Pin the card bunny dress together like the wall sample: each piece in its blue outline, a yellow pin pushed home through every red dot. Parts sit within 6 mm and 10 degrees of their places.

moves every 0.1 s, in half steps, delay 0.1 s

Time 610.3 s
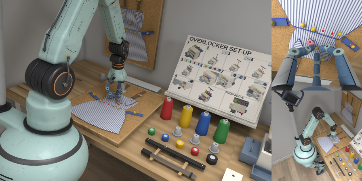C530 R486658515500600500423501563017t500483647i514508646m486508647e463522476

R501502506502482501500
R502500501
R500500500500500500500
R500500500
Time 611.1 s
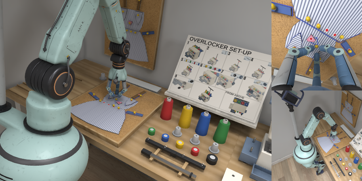C530 R487659516500600500416500554017t500483647i514508646m486508647e463522477

R502524501
R503520500
R501512498
hold
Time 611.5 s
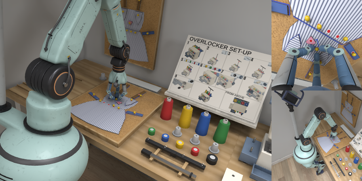C530 R487663516500600499416500554017t500483647i514508646m486508647e465525479

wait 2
R500502500
hold
R500502500
R500504500
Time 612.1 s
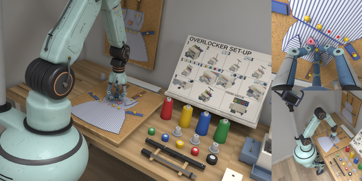C530 R487664516500600500416500554017t500483647i514508646m486508647e465525480

hold
R500504500
hold
R500504500
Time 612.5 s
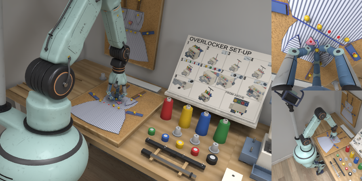C530 R487664516500600500416500554017t500483647i514508646m486508647e465525480

hold
R500504500
R500504500
R500500500
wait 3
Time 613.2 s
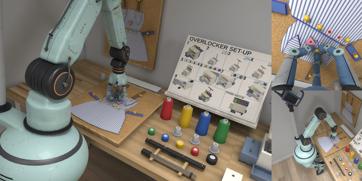C530 R487665516500600500416500554017t500483646i514508646m485508646e465526480

hold
Rm499500500
hold
R500502500
Rt500505500i496498500m504498500
hold
Rt500505500
Rt500505500i496498500m504498500
Rt500505500i496498500m504498500
